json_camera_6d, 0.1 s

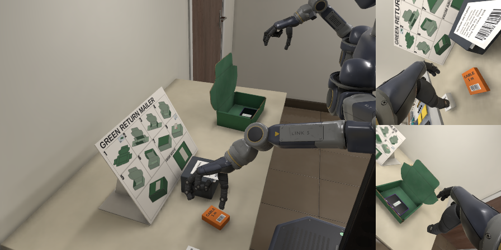R 410 -373 1416, -19 83 53, -97 -23 1, 81, tips 15 -1 124, 24 94 125, 6 95 125, -10 40 66, -21 39 59. L 52 212 867, -20 98 5, 90 20 -38, 78, tips 15 0 125, 23 -93 125, 6 -93 125, -10 -40 66, -22 -39 59. Base. Camera 742, -2 -86 -51
{"right": {"position": [0.410, -0.373, 1.416], "rotation": [-0.132, 0.512, -0.849, -0.974, -0.227, 0.014], "gripper": 0.081, "thumb": [0.015, -0.001, 0.124], "index": [0.024, 0.094, 0.125], "middle": [0.006, 0.095, 0.125], "ring": [-0.010, 0.040, 0.066], "little": [-0.021, 0.039, 0.059]}, "left": {"position": [0.052, 0.212, 0.867], "rotation": [0.384, 0.032, 0.923, 0.902, 0.200, -0.382], "gripper": 0.078, "thumb": [0.015, 0.000, 0.125], "index": [0.023, -0.093, 0.125], "middle": [0.006, -0.093, 0.125], "ring": [-0.010, -0.040, 0.066], "little": [-0.022, -0.039, 0.059]}, "base": [0.000, 0.000, 0.000]}

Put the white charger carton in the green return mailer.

{"right": {"position": [0.410, -0.373, 1.416], "rotation": [-0.132, 0.512, -0.849, -0.974, -0.227, 0.015], "gripper": 0.081, "thumb": [0.015, -0.001, 0.124], "index": [0.024, 0.095, 0.125], "middle": [0.006, 0.095, 0.125], "ring": [-0.010, 0.041, 0.067], "little": [-0.021, 0.039, 0.058]}, "left": {"position": [0.035, 0.237, 0.825], "rotation": [0.370, 0.067, 0.927, 0.905, 0.202, -0.376], "gripper": 0.077, "thumb": [0.015, -0.001, 0.125], "index": [0.023, -0.092, 0.125], "middle": [0.006, -0.093, 0.125], "ring": [-0.010, -0.040, 0.066], "little": [-0.021, -0.039, 0.059]}, "base": [0.000, 0.000, 0.000]}
